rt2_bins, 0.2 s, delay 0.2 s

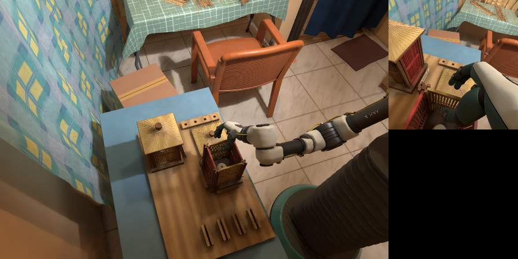R 534 -427 201, 44 -5 -90, -18 -98 -3, 46, tips 15 16 124, 24 77 125, 7 77 125, -10 41 64, -21 38 58. Base. Camera 844 -23 1100, -23 -47 -85, -91 42 1

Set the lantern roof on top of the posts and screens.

0 126 123 142 128 128 132 131 128 128 128 128 128 128 128 128 128 128 127 128 128 128 128 128 128 128
